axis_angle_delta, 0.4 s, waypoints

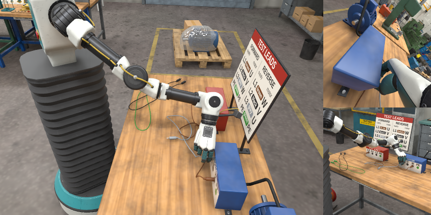R 316 -723 54, -2 1 -100, -69 -72 1, 6, tips 10 36 124, 24 57 126, 5 57 126, -10 41 57, -21 40 52. Base. Camera -172 -1166 780, 42 67 -61, 86 -51 2

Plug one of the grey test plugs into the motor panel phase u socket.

position: 0.7 -0.2 0.3; rotation: -0.23 -0.58 -0.78 1.5; gripper: 0.0; thumb: 0.7 2.0 -0.7; index: -0.3 -1.2 -0.5; middle: 0.0 -0.9 -0.4; ring: -0.1 0.1 0.0; little: 0.0 0.1 -0.1
base: 0.0 0.0 0.0
